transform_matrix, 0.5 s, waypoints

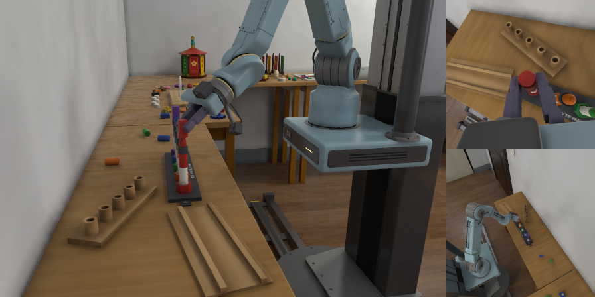R 536 313 161, 70 42 -58, 51 -86 -1, 20. Base. Camera 595 1098 361, -16 -94 -30, -99 17 0
matrix: 0.499 0.511 0.700 0.536 0.288 -0.860 0.422 0.313 0.817 -0.009 -0.576 0.161; gripper: 0.020
base: 0.000 0.000 0.000

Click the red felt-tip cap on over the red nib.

matrix: 0.499 0.510 0.700 0.537 0.288 -0.860 0.421 0.313 0.817 -0.009 -0.576 0.135; gripper: 0.000
